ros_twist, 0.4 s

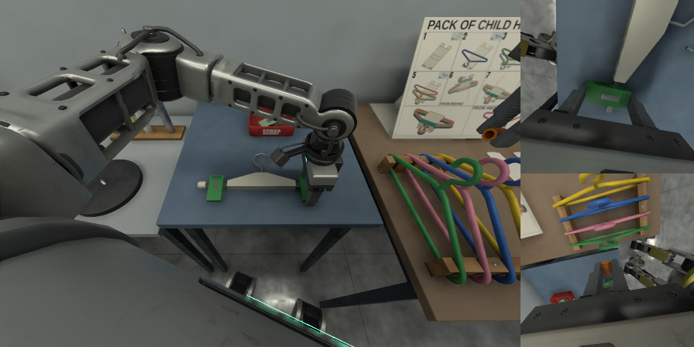R 414 -201 1030, 0 0 -100, -93 -37 0, 17. L 382 12 813, 0 0 -100, 93 37 0, 69. Base. Head 22 53. Camera 109 28 1199, 56 22 -80, 37 -93 0

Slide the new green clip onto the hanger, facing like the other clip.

right_twist: {linear: {x: 0.000, y: 0.000, z: 0.000}, angular: {x: 0.00, y: 0.00, z: 0.00}}
right_gripper: {position: 0.000}
left_twist: {linear: {x: 0.000, y: 0.000, z: 0.000}, angular: {x: 0.00, y: 0.00, z: 0.00}}
left_gripper: {position: 0.084}
cmd_vel: {linear: {x: 0.000, y: 0.000}, angular: {z: 0.000}}
head: {pan: 0.00, tilt: 0.00}
